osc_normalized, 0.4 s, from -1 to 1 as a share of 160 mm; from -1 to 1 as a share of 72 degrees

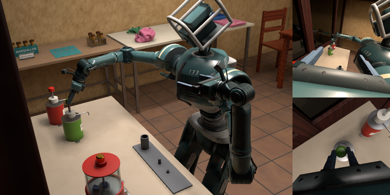R 557 -446 1032, 47 -16 -87, -33 -94 0, 33. L 243 216 1300, 24 -97 -7, -97 -23 -8, 110. Base. Camera 847 1059 1751, -40 -80 -44, -88 47 -5

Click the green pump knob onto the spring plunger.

[0.025, -0.012, -0.011, 0.021, 0.063, 0.000, 0.56, 0.000, 0.000, 0.000, 0.000, 0.000, 0.000, -1.00, 0.000, 0.000, 0.000]
